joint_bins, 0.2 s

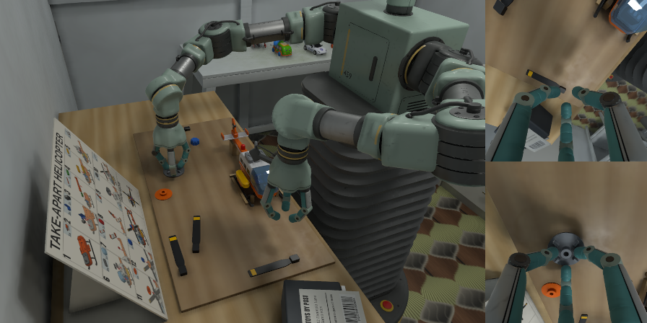R joints 83 22 -99 70 -120 92 62, 592 -143 31, -1 0 -100, -76 66 0, 29, tips 0 -23 147, 20 11 146, -19 11 147. L joints 103 49 -110 122 -116 91 -77, 420 229 123, 1 0 -100, -51 -86 0, 23, tips 0 20 147, 17 -9 147, -17 -9 146. Torso joints 355. Base. Camera 734 745 686, -31 -75 -58, -93 37 2

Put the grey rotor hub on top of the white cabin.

128 128 128 128 128 128 128 52 128 128 128 128 128 128 128 128 128 128 128 128 128 128 128 128 41 128 128 128 128 128 128 128 128 128 128 128 128 128
